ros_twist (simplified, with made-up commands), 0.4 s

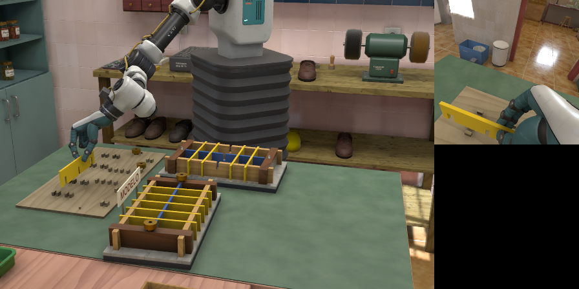R 352 -691 98, 34 -28 -90, -63 -77 0, 0, tips 15 38 123, 23 54 125, 8 53 125, -9 38 59, -21 40 53. Base. Camera 1788 -937 640, -86 39 -34, 42 91 0

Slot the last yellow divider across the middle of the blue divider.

twist: {linear: {x: 0.116, y: 0.122, z: 0.140}, angular: {x: 0.00, y: 0.00, z: 0.02}}
gripper: {position: 0.000}
thumb: {thumb_x: 0.000, thumb_y: 0.000, thumb_z: 0.000}
index: {index_x: 0.000, index_y: 0.000, index_z: 0.000}
middle: {middle_x: 0.000, middle_y: 0.000, middle_z: 0.000}
ring: {ring_x: 0.000, ring_y: 0.000, ring_z: 0.000}
little: {little_x: 0.000, little_y: 0.000, little_z: 0.000}
cmd_vel: {linear: {x: 0.000, y: 0.000}, angular: {z: 0.000}}
